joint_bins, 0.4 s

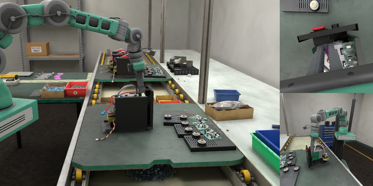R joints 39 34 37 40 2 58 24, 564 -421 292, 14 -14 -98, -91 -42 -7, 12. Torso joints 582. Camera -778 -740 646, 94 23 -26, 24 -97 1

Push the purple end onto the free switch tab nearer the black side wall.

133 123 125 129 123 134 116 28 128
